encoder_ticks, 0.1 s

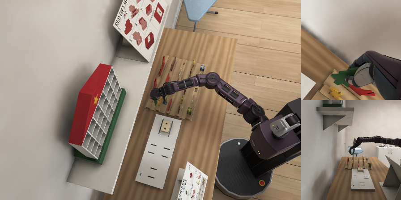R joints 109 70 -111 66 74 -60 41, 535 -554 200, 0 0 -100, 76 -64 0, 2, tips 11 32 104, 17 46 105, 4 47 105, -10 58 102, -23 59 92. Torso joints 654. Base. Camera 731 175 1794, -9 -42 -90, -92 38 -8
3290,2848,780,2797,2888,1366,2512,2,11,32,104,17,46,105,4,47,105,-10,58,102,-23,59,92,654,0,0,2048

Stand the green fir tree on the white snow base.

3290,2848,780,2797,2888,1366,2512,0,12,45,100,16,39,103,3,42,103,-10,58,102,-23,60,92,654,2,2,2054
